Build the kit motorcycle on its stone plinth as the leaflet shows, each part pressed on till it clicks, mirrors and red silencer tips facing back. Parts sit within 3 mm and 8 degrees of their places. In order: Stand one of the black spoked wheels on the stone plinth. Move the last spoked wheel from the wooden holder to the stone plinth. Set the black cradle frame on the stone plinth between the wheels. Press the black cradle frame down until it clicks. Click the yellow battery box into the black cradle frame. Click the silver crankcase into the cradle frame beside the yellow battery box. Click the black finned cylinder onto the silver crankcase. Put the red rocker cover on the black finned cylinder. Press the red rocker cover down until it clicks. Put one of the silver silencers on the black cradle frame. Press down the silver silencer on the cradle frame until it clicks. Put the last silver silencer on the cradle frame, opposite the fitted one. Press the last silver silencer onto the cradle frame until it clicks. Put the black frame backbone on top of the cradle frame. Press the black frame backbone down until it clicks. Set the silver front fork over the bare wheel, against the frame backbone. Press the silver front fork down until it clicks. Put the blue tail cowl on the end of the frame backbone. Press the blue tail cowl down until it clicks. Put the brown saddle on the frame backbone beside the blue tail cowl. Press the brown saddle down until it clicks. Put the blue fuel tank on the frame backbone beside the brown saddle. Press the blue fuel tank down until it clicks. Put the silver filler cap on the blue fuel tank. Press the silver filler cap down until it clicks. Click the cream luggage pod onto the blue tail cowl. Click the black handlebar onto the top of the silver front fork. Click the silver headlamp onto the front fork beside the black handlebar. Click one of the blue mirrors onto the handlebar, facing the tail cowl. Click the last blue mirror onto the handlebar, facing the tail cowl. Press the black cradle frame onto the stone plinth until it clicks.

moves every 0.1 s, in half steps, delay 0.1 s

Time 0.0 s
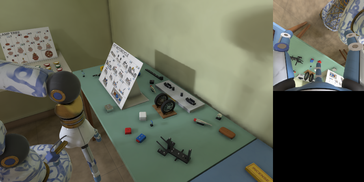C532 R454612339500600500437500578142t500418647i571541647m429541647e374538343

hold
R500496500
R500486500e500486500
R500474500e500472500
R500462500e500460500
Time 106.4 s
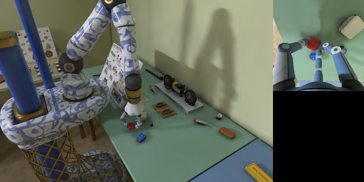C532 R493653420501600501600499508019t500461646i506504646m495504646e475517446

R576460578500488500500
R579460590500486500500e481502584
R585458591500486500500e484508576
R593458588500486500500e490514564
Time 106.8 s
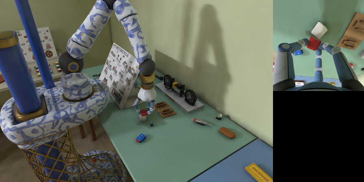C532 R509644437500600501599500517019t500461646i506504646m495504646e471517464

R599460586501486498500e499520550
R601460587501486498500
R601460587501484498500
R599460586501484498500
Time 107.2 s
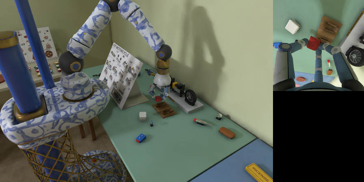C532 R532634457500600500596500529019t500461646i506504646m495504646e471522477

R595460589501486498500
R592460592501486498500e527544528
R588462594501486498500e530550525
R583468596501486498500e535556519
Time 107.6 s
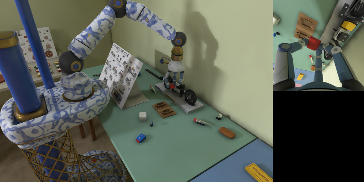C532 R551626477500600500592500538019t500461646i506504646m495504646e477532483

R568488585501488498500e536558513
R552514569504490497500e535558510
R532538544504494497500
R518550522
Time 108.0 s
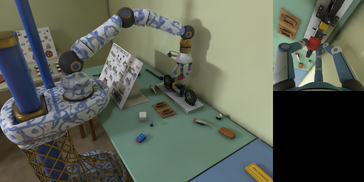C532 R562626491500600500590500544019t500461646i506504646m495504646e482541486

R507544508
R504528502
R500512500
hold
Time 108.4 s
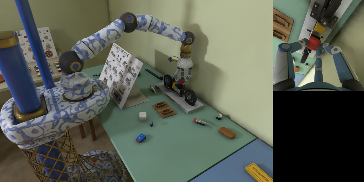C532 R563634493501600500589499545019t500461646i506504646m495504646e485547486

hold
hold
R500504500500498500500
R500508500500496500500
R501510498500496500500
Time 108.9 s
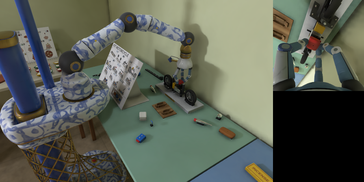C532 R563634493501600501589499546019t500461646i506504646m495504646e485548486

R499508497
R498506499
R499506502
R500506500
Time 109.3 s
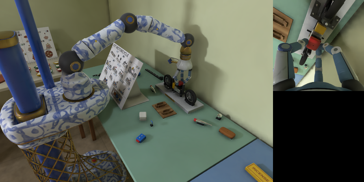C532 R563636493501600501588499547019t500461646i506504646m495504646e486548486

R500506500
R500504500
hold
hold
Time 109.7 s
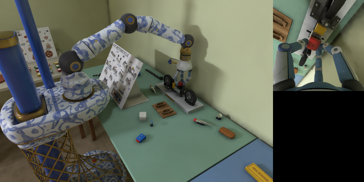C532 R563637493501600501588499547019t500461646i506504646m495504646e486549486

R500504500t500507499i492495495m508495495
Rt500499500i499500500m501500500
Ri501500500m499500500
R500502500t500499500i501501500m499501500
R500500500t500498500i502501500m498501500
R500498500t500498500i502501500m498501500
R500490500t500491500i511506500m487506500
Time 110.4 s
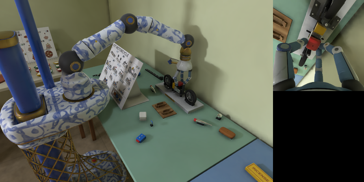C532 R563637493501600501588499547025t500458646i509505646m493506647e486549486

R498482499t500487500i521512500m478512499
R498472499t500483500i529516500m471516500
R500468500t500487500i524514500m475514500
R502476501t500494500
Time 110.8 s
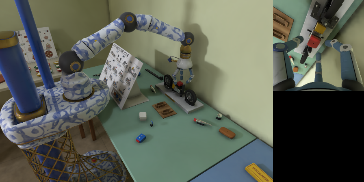C532 R563632493501600501588499547074t500441647i533519647m467519647e485546486

R501490498t500499500i507504500m493504500
Rt500503500
Rt500504500
Rt500505500
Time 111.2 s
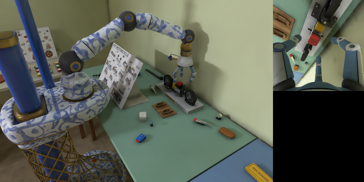C532 R563631493501600501588499547085t500441647i540523647m460523647e485546486

Ri499499500m501499500
Rt500506500i496497500m504497500
R498500499t500506500
R496500498i496497500m504497500
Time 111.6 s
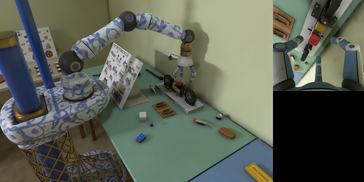C532 R563631493501600501588499547076t500448647i538521647m463521647e485546486

R496500498t500505500i495498500m504498500
R496500500t500505500i495498500m505498500
R496500500t500505500i495498500m505498500
R496500498t500505500i495497500m505497500
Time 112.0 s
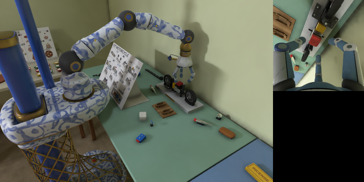C532 R562631492501600501588499547065t500454647i533519647m467519647e484545486

Rt500505500i495497500m504497500
R496500498t500505500i495497500m504497500
Rt500505500i495497500m504497500
R496500498500498500500t500505500i495497500m505498500
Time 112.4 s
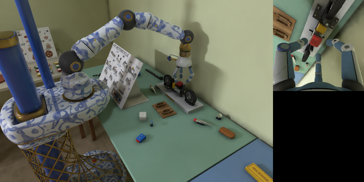C532 R562631492501600501588499547054t500459647i528516647m471516647e484544486

R496500498t500505500i495497500m505498500
R496500498t500505500i495497500m505498500
R496500498t500505500i495497500m504497500
R496500498t500505500i495497500m504497500
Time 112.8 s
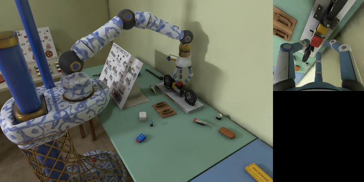C532 R561631492501600501588499547042t500465647i522513647m477514647e483544486

R496500498t500505500i495497500m504497500
R496500498t500505500i495497500m505497500
Rt500505500i495497500m505497500
R496500498t500505500i495497500m505497500
